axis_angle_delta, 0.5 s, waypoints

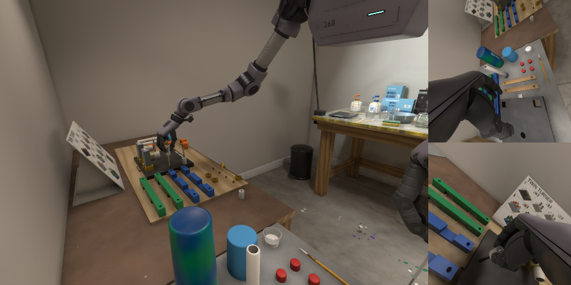R 481 -557 131, 3 -5 -100, 100 0 3, 11, tips 15 33 124, 21 57 125, 5 60 125, -12 43 55, -28 40 51. L 450 342 298, 4 38 -93, -52 80 30, 65, tips 15 -7 125, 24 -86 125, 5 -87 125, -11 -40 66, -27 -37 60. Base. Camera 769 348 466, -49 -81 -32, -84 53 -5

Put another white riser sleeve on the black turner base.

right position: 0.0 0.0 -5.8; rotation: -0.84 -0.42 -0.34 0.1; gripper: 0.0; thumb: 0.2 2.0 -0.7; index: -0.1 -0.8 -0.3; middle: 0.0 -1.1 -0.5; ring: 0.0 0.0 0.0; little: 0.0 -0.1 0.1
left position: 0.1 0.0 -0.1; rotation: 0.84 0.38 0.39 0.5; gripper: 6.5; thumb: 0.0 0.0 0.0; index: 0.0 0.0 0.0; middle: 0.0 -0.1 0.0; ring: 0.0 0.0 -0.1; little: 0.0 0.0 0.0
base: 0.0 -0.1 0.0
